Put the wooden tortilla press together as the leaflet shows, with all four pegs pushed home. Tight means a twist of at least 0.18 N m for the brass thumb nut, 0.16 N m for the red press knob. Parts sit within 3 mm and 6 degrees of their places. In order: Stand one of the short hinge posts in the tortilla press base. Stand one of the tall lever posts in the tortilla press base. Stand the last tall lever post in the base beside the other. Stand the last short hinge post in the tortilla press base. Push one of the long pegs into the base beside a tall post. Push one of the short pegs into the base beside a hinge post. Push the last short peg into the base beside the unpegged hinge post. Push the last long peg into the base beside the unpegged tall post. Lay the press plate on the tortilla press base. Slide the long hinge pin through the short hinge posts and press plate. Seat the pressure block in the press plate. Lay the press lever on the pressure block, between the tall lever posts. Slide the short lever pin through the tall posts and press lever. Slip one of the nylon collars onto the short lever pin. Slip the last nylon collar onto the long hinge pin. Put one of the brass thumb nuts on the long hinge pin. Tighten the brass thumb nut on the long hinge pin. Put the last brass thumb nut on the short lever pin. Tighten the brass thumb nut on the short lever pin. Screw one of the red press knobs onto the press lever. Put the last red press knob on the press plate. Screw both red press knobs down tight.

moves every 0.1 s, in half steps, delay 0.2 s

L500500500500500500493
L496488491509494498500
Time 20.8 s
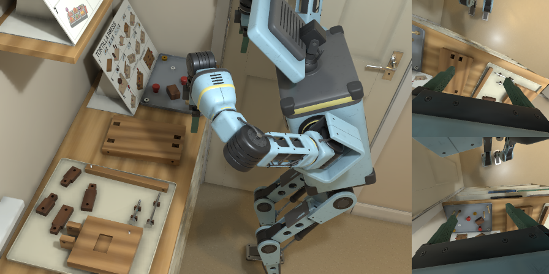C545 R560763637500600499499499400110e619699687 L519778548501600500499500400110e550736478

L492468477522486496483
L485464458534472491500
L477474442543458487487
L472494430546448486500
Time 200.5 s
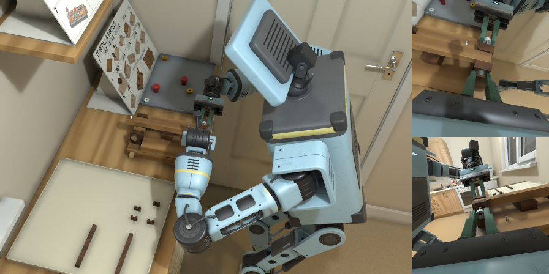C545 R531821588482500402402500518018e613827669 L528822565510574567599500485020e521799453

R501500502501502498500
hold
R499500502500500500500
hold
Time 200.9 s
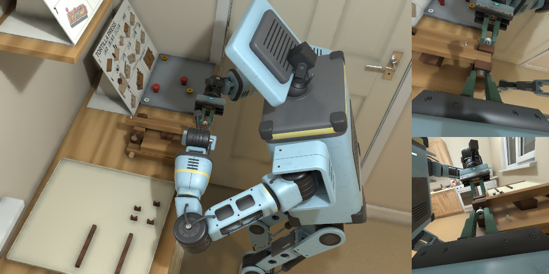C545 R532821589481501402402501519018e614827669 L528822566510573567599500485020e521800454

R500500500
R499500498498500501500
R498500493
R498500491
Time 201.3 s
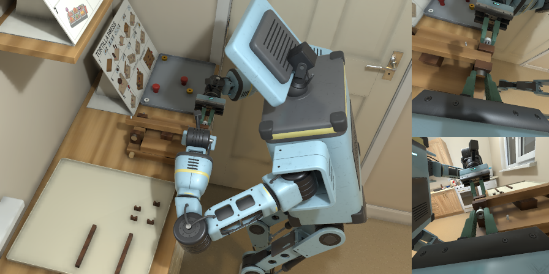C545 R532821589481500402402501519018e614827669 L528822566510573567599500485020e521800454

R499498489
hold
R500500492500500500500
hold
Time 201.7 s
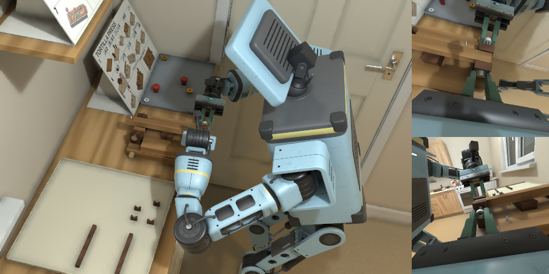C545 R531821588481500402402501519018e614827669 L528822565510574567599500485020e521800453

hold
R502500499
R503500505
hold
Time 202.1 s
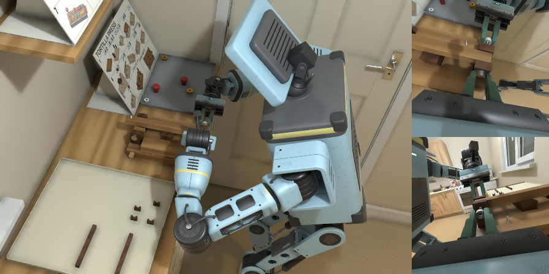C545 R531821588481499402402500519018e614827669 L528822565510574567599500485020e521799453

hold
hold
R500500500502500499500
R498500499503498497500
R497498497
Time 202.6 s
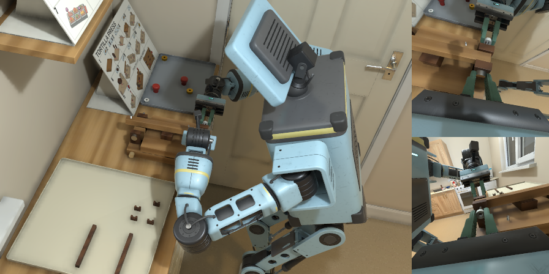C545 R532821589481499402402501519018e614827669 L528822566510573567599500485020e521800454

R496498493
hold
R500500494
hold
